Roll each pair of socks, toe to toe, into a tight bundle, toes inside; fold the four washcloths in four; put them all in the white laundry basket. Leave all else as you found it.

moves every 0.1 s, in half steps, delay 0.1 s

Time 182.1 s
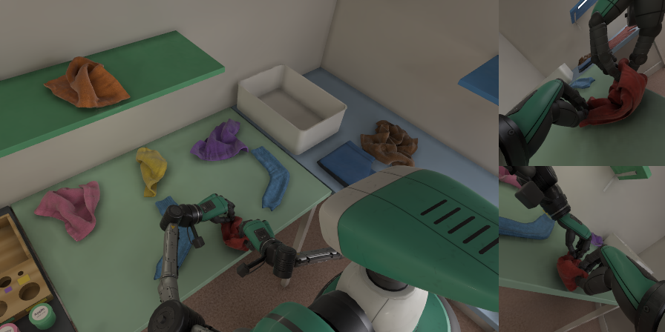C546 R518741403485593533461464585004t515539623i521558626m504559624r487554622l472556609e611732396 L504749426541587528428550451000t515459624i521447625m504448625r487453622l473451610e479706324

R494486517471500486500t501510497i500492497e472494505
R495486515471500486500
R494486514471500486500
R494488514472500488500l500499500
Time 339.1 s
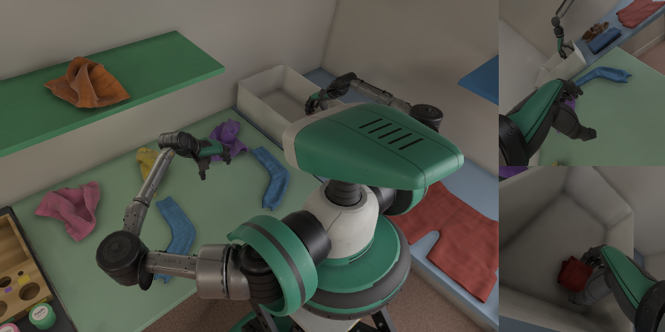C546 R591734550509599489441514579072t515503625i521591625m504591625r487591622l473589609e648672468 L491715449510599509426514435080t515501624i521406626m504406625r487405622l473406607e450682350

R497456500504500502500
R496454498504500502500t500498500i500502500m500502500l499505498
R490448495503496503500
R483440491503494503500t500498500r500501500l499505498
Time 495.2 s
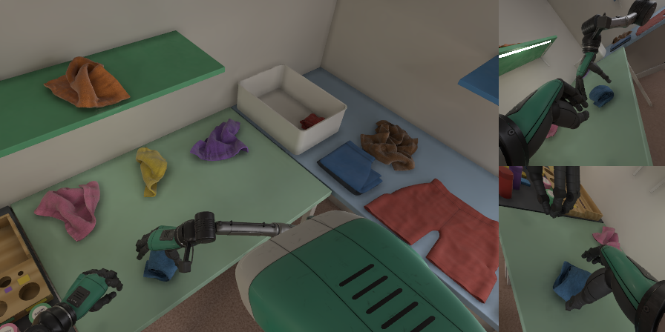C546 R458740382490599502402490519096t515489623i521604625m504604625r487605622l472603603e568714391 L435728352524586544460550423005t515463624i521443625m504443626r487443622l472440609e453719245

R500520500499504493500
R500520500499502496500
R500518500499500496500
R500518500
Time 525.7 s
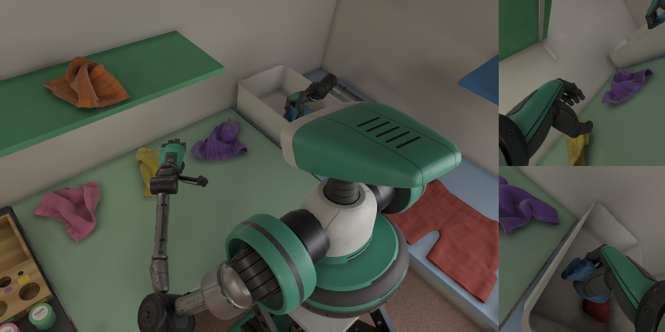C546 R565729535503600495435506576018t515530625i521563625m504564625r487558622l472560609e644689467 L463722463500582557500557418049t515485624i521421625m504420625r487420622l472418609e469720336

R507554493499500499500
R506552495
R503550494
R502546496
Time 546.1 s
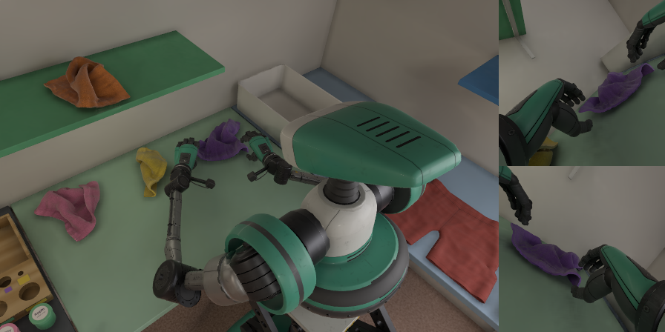C546 R519743504466571562466430563044t515518624i521576625m504577625r488577622l472579609e629727442 L471743491506571570494571429044t515482624i521424625m504423625r487423622l472421609e474721357

R485506519m500499500 L502506523m500501500e509498524
R491504517l500499500 L502502520i500499500m500499500r500501500l500501500e509498522
R492500515501502499500t500501500 L502498520t500495500i500502500m500501500e511498520
R494500514t500500501r499499500l500499500 L504500519t500499500i500501500m500501500r500501500l500501500e511498520
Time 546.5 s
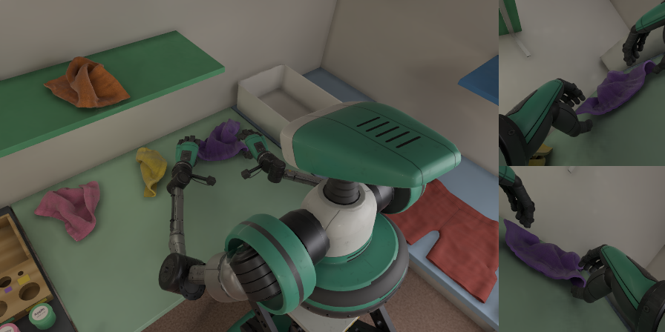C546 R516745508468571563468429563043t515518624i521575625m504576625r488576622l472578609e623729442 L471744495506571570494571429044t515482624i521424625m504423625r487423622l472422609e477721362

R494500514t500505500i500497500m500499500 L501502518t500496500i500502500e511498520
R492500515t500501500i500499500r500499500l500499500 L501500518t500501500m500501500r500501500l500501500e512498522
R491502514r500499500 L502500520t500497500r500505500l500505500e512498522
R492500512499502501500t500499500 L504500519t500501500m500501500r500501500l500501500e511496520
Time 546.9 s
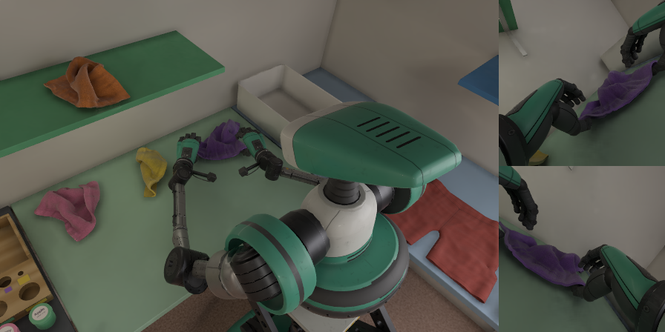C546 R514745511469571564468429563039t515520624i521574625m504575625r487576622l472578609e621729443 L471745500506571570494571429039t515480624i521426625m504425625r487424622l472423609e479721367

L501500510t500501500e507498513
L500498503e501500504
hold
R500500500
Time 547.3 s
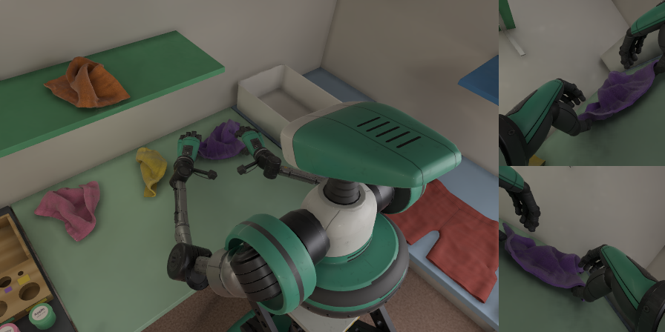C546 R513745513469571563469429564040t515519624i521574625m504575625r487575622l472577609e619729444 L472745502506571570494571429039t515480624i521426625m504426625r487425622l472424609e481720369

Rt500502500i500498500m500497500r500498500l500498500 Lt500498500i500502500m500502500r500502500l500502500
R500500500t500504500m500499500r500494500l500494500 Lt500497500i500501500m500501500r500505500l500505500
R501502499t500502500i500498500m500498500r500497500l500498500 L500502497t501492499i500503500m500502500
R503502497t500502500r500495500l501495500 Lt500497500i500503500m500503500r500502500l500502500
R502502496501500499500t500506499i500496500m500497500r500496500l501496500 L500502497t500497500i500502500m500501500r500503500l500502500
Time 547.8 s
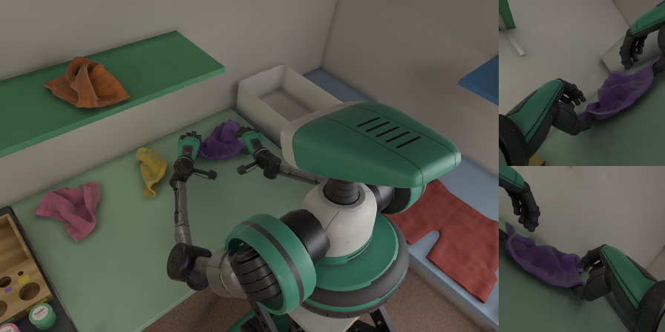C546 R513745513469571563469429564036t515522624i521572625m504573625r487571622l472573609e619729444 L472745501506571570494571429035t515477624i521427625m504427625r487429622l472428609e481720369

Rt500504500i500496500m500495500r500498500l500497500 Lt500501500m500501500r500502500
R500502497i500498500m500499500r500498500l500497500 L500502497t500497500i500503500m500504500r500504500l500504500
R501502499t500507498i500496499m500498499r500497500l500497500
R501502499t500503500i500495500m500496500r500496500l500496500 Li500504500m500504500r500504500l500504500
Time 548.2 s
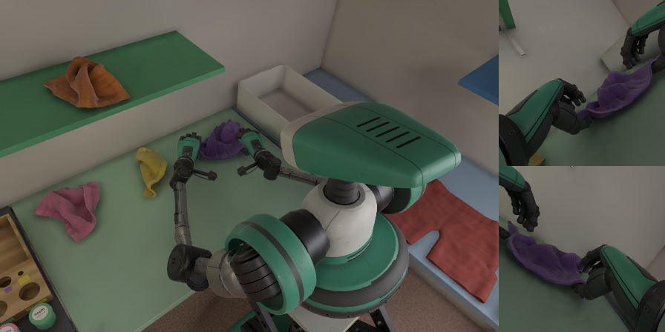C546 R514746512469571564469429563028t515526624i521569625m504569625r487568622l472570609e619730443 L472745501506571570494571429030t515475624i521430625m504430625r487432622l472430609e481721369

R501502499t500503500 L500500500503502500500t500497500i500503500m500504500
Ri500497500m500496500r500496500l500496500 L500502497t500497500i500503500m500504500r500504500l500504500
R501500499t500502501i500496500m500495500 L500502497500500500500t500497500i500504500m500504500
R502500496t500503500i500495500r500496500l500496500 L500500497t500497500m500504500r500504500l500505500
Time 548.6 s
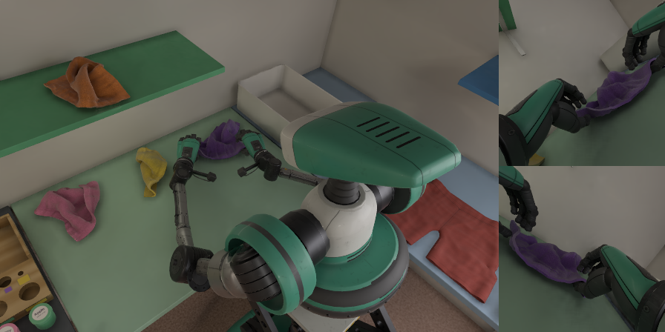C546 R514746512469571564469429563020t515530624i521564625m504565625r487563622l472565609e620730443 L472746501506570571494571430021t515471624i521434625m504435625r487436622l472434609e482722369

Rt500504500m500496500 L500500497t500497500i500504500m500504500
R502502496t500502500i500499500m499500500r500496500l500496500 L499502496t499497500i500504500m500505500r500504500l500504500
Rt500507498i500497499m500498499r500496500l500496500 L499502496t499497500i500504500m500505500
R502502496t500503500i500495500m500496500r500495500l500495500 Lt500497500i500504500m500505500r500505500l501505500
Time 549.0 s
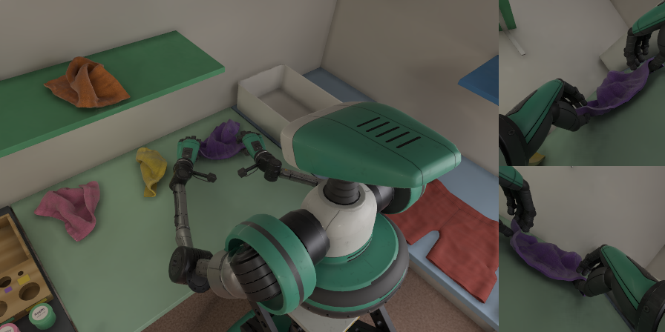C546 R514746511469571564469429563012t515533624i521559625m504561625r487559622l472561609e620730443 L471746500506570571494571430013t515467624i521439625m504440625r487441622l472439609e482722368

Rt500503500i500496500r500494500l500494500 L500500497t500496500i500504500m500505500r500506500
R503500497i500496500m500496500r500494500l500494500 L502500496t500496500i500504500m500505500r500506500l500505500
Rt500503500i500495500m500495500r500494500l500494500 L500500497t500496500i500504500m500505500r500506499l500504500
R501500499t500503500r500494499l501495500 Lt500496500i500504500m500505500r500506499l500504500
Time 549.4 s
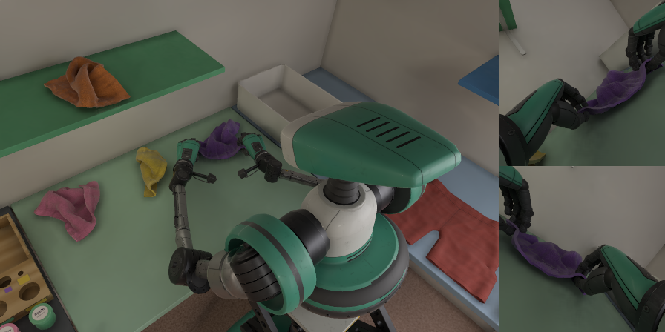C546 R515747511469571564469429563004t515537624i521555625m504557625r487552622l472554610e620730442 L472747499506570571494571430003t515463624i521444625m504446625r487447622l473444609e482722367

Rt500504500i500495499m500496500 Lt500495500i500505500m500505500l500505500
Rt500505500i500494499m500495500 Lt500494500i500506500m500505500
Rt500506500m500494500 Lt500492500i500506499l500503500
Rt500502499i500494498m500493499 Lt501493498i500504499m500504498
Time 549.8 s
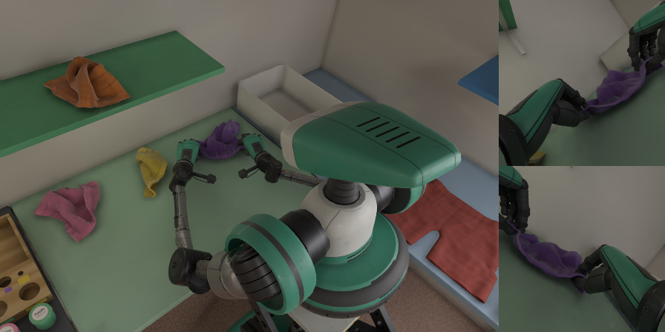C546 R515747511469571564469429563001t515537625i521553626m504554626r487547621l473549610e621730442 L471747499506570571494571430000t515463626i521447626m504450627r487453621l472450609e482722367

Rt500509497m500496498 Lt501486495i499508497m501506497
Rt501517495i499492497m500495497 Lt502479492i499511496m501508496
Rt501523492i498489496m501494496 Lt502476491i498512495m501508496
Rt501524491i498488495m501493496
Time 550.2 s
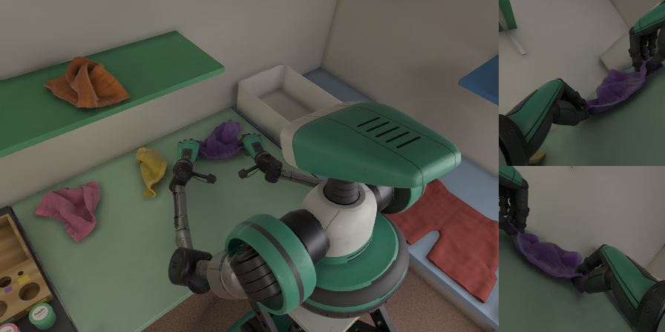C546 R515747511469571564469429563000t516536625i522551626m504552627r487547621l473549610e621730442 L471747499506570571494571430000t515463626i521448626m504451627r487453621l472451609e482722367

hold
Rt501523492
R499500499t501522492
hold
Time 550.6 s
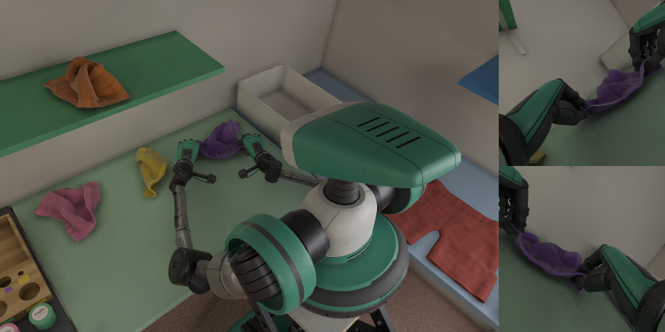C546 R515747511469571564469429563000t516538625i521552626m504552626r487547621l473549610e621730442 L471747499506570571494571430000t514462625i520448626m503451627r487453621l472451609e482722367

hold
hold
R503490497499498499500 L502492493497496500500
R504480496496494498500 L505484487496492501500e463484477
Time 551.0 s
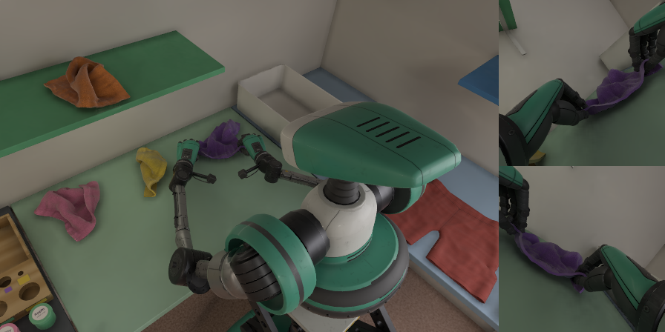C546 R515747510469571564468429563000t516538625i521552626m504552626r487547621l473549610e620730442 L472747499506571570494571430000t514462625i520448626m503451627r487453621l472451609e482722367

R504474496496494498500 L505478485496492501500
R507476496496494498500 L512474486496494498500e498506483
R507476496496494498500 L512474486496492498500e529528487
R509464495494492497500 L512464481492488500500
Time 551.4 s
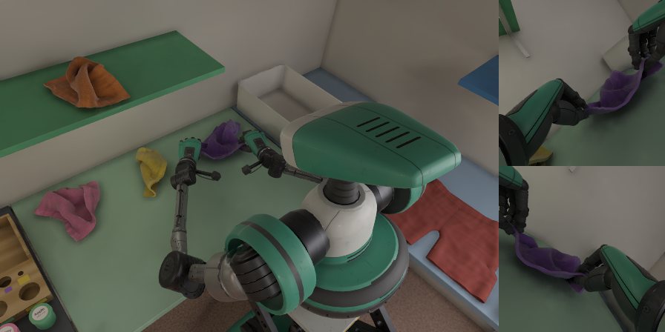C546 R516742509467573560465432564000t516538625i521552626m504552626r487547621l473549610e623728444 L473742496502573569498569427000t514462625i520448626m503451627r487453621l472451609e477721363

R512448489490488495500 L510452469489482500500
R513440482489486494500e530464535 L508444459489480500500e553534483
R512442478490488493500e526462536 L511444457489482500500e518516481
R509442475492488494500 L516444458489484500500e496504484
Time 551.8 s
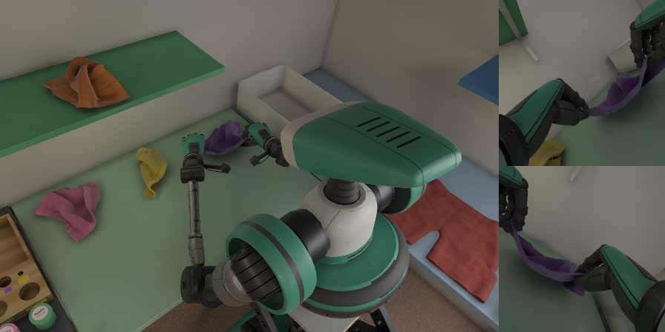C546 R518732506465578552457437565000t516538625i521552626m504552626r487547621l473549610e629723450 L476732489495578563507563423000t514462625i520448626m503451627r487453621l472451609e489729360

R508444473490488493500 L516444458489486500500e490500490
R509442472490488493500 L517442457487488498500e485494492
R511442473490488493500 L517442457487488498500e489494500
R511442473492488494500 L518442458487488498500e497496508
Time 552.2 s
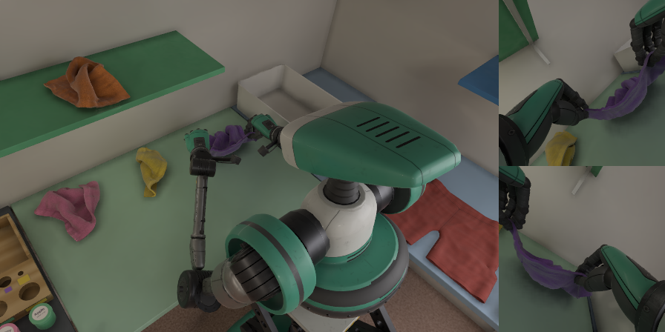C546 R520720500466583544448444565000t516538625i521552626m504552626r487547621l473549610e632715456 L479719480490583556517556419000t513462625i520448626m503451627r487453621l472451609e487730357

R509444472490490493500 L518444458487488498500e501496516
R509444472490490493500 L520444460487488498500e489488518
R511446473492488491500 L520446460489488500500e477480519
R512448472493490493500 L520450460487490498500e477480522
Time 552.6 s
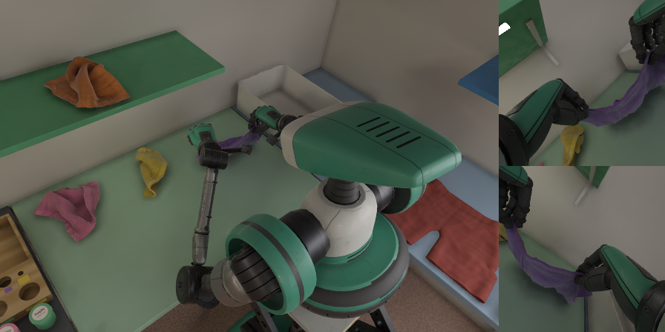C546 R522708494467587536441451564000t516538625i521552626m504552626r487547621l473549610e633709462 L483708470486587547526549417000t513462625i520448626m503451627r487453621l472451609e486728359

R511452471493492493500 L520452460489490497500e488482525
R511456471492492491500 L520456460489492497500e502488531
R514458471492492491500 L520458460489492497500e513492537
R514458471492492491500 L520458460487492495500e513488540
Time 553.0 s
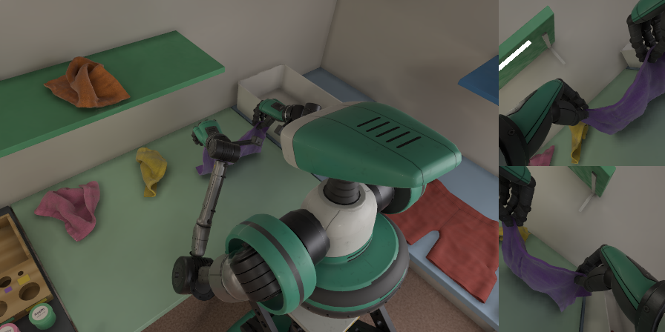C546 R525698488470591529434459562000t516538625i521552626m504552626r487547621l473549610e632704466 L487698461485591539533542416000t513462625i520448626m503451627r487453621l472451609e484725364

R514456471492492491500 L520456462487490495500
R512458469492492491500 L520458462489490497500
R511460471492492491500 L518460461489492497500
R509468478495494494500 L515468469492494497500
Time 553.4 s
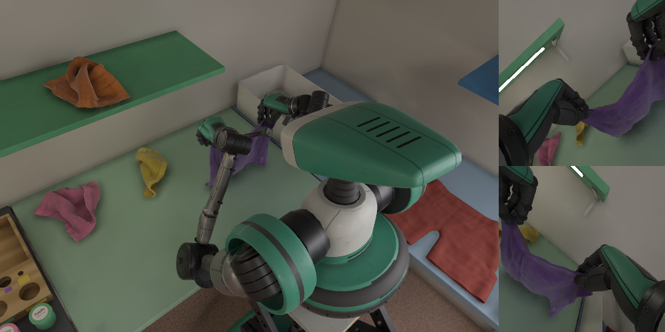C546 R528689481475594522428466561000t516538625i521552626m504552626r487547621l473549610e629700470 L491689453485594531540535415000t513462625i520448626m503451627r487453621l472451609e485722372

R506478486496496496500 L511478479493496498500
R506484489 L508484485494496500500
R505486490497498497500 L507484490496498498500e487480515
R505486490497498497500 L519476496501502501500e411432495
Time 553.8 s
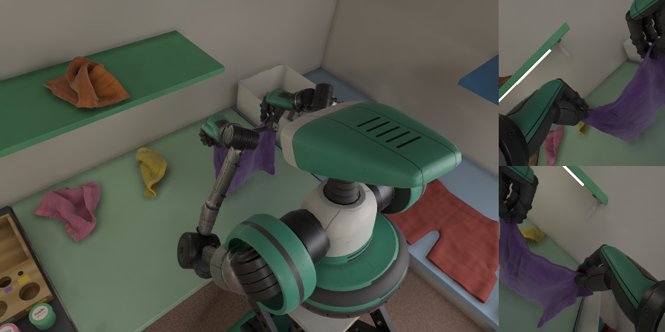C546 R530685478477595519425470559000t516538625i521552626m504552626r487547621l473549610e625698473 L494685448486595527544530415000t513462625i520448626m503451627r487453621l472451609e486718378

R502486490497496497500 L510484490497500500500e337366460
R502490493 L492498483493494496500e370378452
R500496497499500499500 Le446442471
R501498499 L500500497
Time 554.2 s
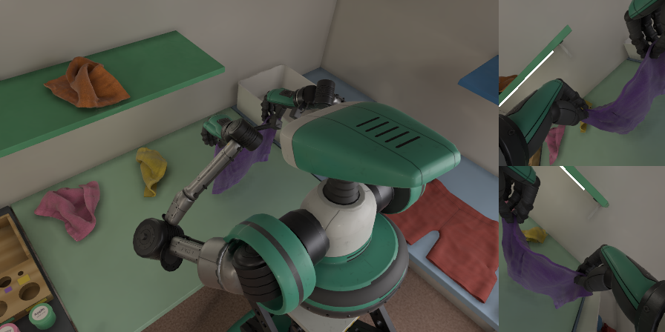C546 R530682476478596517424472558000t516538625i521552626m504552626r487547621l473549610e623697474 L494682446486596524546528416000t513462625i520448626m503451627r487453621l472451609e463698372

hold
hold
hold
hold
